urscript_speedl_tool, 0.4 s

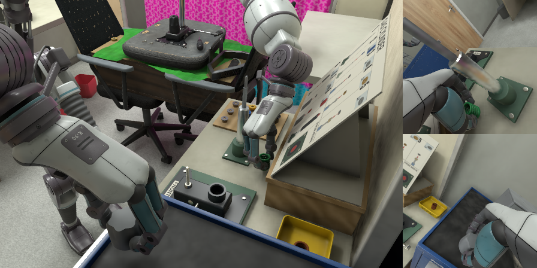R -106 362 264, 0 100 0, 92 -1 -39, 36, tips 21 30 153, 30 87 155, 6 85 154. L 160 588 637, 18 97 -19, 73 0 69, 23, tips 20 -35 153, 30 -79 155, 6 -77 154. Base. Camera 637, -1 62 78, 100 1 0

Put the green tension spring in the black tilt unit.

speedl(in_tool([0.000, 0.000, 0.000, 0.00, 0.00, 0.00]), a=5) # right
rq_move(211) # right
set_thumb([0.000, 0.000, 0.000]) # right
set_index([0.000, 0.000, 0.000]) # right
set_middle([0.000, 0.000, 0.000]) # right
speedl(in_tool([-0.034, -0.058, -0.207, 0.00, 0.00, 0.00]), a=5) # left
rq_move(238) # left
set_thumb([0.000, 0.000, 0.000]) # left
set_index([0.000, 0.000, 0.000]) # left
set_middle([0.000, 0.000, 0.000]) # left
set_base([0.000, 0.000, 0.000])
